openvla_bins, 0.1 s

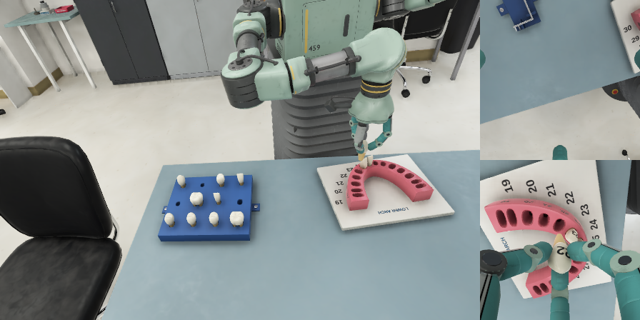R 312 -38 723, 13 74 66, 65 -56 51, 16, tips 0 -17 146, 14 8 146, -13 8 146. L 635 -115 522, 13 74 66, -99 16 1, 142, tips 0 82 147, 71 -41 147, -71 -41 147. Base. Camera 628, -13 -75 -65

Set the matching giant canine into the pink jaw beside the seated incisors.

128 129 129 128 128 128 3 128 128 128 128 128 128 128 128 128 128 128 128 128 128 128 255 128 128 128 128 128 128 128 128 128 128 128 128
